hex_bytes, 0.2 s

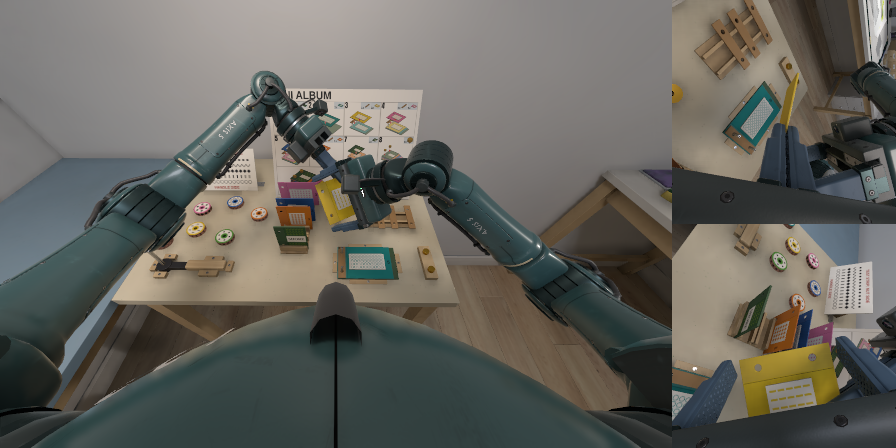R -15 327 332, -69 64 32, -36 -70 62, 100. L 7 305 390, 67 65 -37, 35 -71 -61, 1. Base. Head 0 50. Camera 1293, 0 76 64, 100 0 0

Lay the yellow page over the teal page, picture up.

800800800800800800379800800800800800800FFF800800800800800
